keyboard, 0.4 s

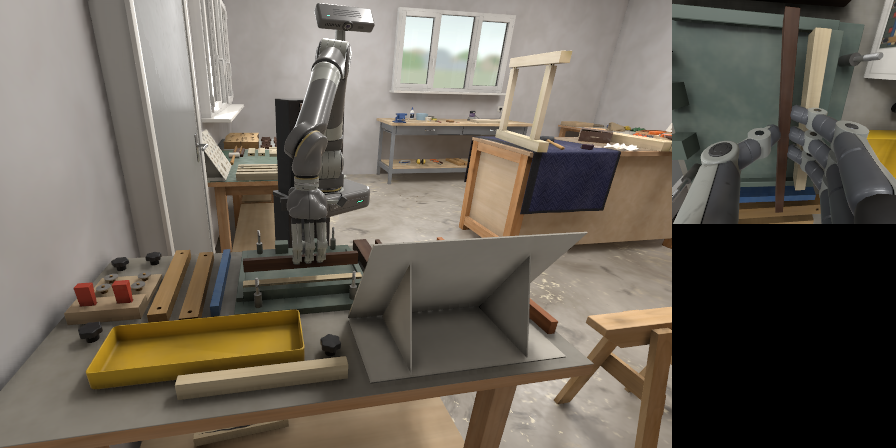R -63 415 815, 2 100 -7, 19 -7 -98, 8, tips 0 -16 174, 30 15 177, 0 15 177, -30 15 178. Base. Camera 1353, 1 37 93, 100 -3 0

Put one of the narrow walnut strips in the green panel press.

> f8 q1 j1 x8 thumb 0 0 1 ring 0 -1 -1
